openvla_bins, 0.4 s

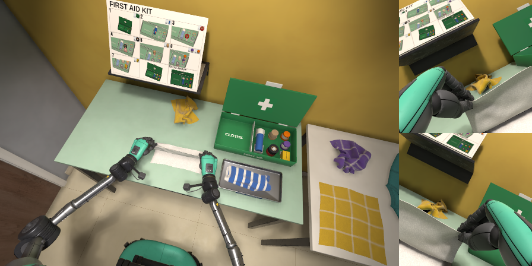R 10 115 988, -20 -22 96, 16 -97 -19, 0, tips 15 43 125, 23 51 126, 4 49 126, -13 47 121, -28 49 109. L -229 59 1005, 40 -9 91, -26 94 20, 0, tips 14 -40 125, 22 -49 125, 4 -48 126, -13 -47 122, -28 -49 109. Base. Camera 1019, 5 -48 -87

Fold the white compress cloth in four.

124 150 136 129 128 128 0 128 128 128 128 128 128 128 128 128 128 128 128 128 128 128 124 149 137 128 128 128 0 128 128 128 128 128 128 128 128 128 128 128 128 128 128 128 128 128 128
